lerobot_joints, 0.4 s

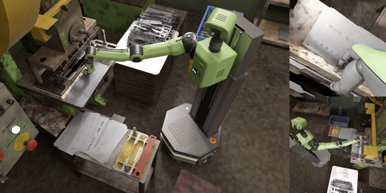R joints 67 28 30 -82 -149, 668 -544 808, 49 -69 -53, -31 44 -85, 24, tips 14 26 125, 21 66 126, 4 65 126, -12 64 122. Torso joints 528. Base. Camera 852 659 1978, -30 -53 -79, -88 48 1
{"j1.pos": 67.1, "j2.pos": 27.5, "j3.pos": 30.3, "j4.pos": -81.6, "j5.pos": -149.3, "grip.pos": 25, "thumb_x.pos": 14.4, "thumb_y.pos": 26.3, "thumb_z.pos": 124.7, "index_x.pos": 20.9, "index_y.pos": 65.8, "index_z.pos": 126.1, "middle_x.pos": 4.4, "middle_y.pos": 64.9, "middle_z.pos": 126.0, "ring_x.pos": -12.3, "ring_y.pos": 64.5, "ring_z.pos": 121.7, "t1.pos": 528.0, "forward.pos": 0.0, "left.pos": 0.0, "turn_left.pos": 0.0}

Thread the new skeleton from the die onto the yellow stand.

{"j1.pos": 61.9, "j2.pos": 26.7, "j3.pos": 42.2, "j4.pos": -88.7, "j5.pos": -144.3, "grip.pos": 16, "thumb_x.pos": 14.8, "thumb_y.pos": 33.6, "thumb_z.pos": 123.4, "index_x.pos": 20.9, "index_y.pos": 63.7, "index_z.pos": 125.6, "middle_x.pos": 4.3, "middle_y.pos": 64.1, "middle_z.pos": 125.5, "ring_x.pos": -12.3, "ring_y.pos": 64.5, "ring_z.pos": 121.7, "t1.pos": 528.0, "forward.pos": -0.1, "left.pos": 0.0, "turn_left.pos": 0.0}
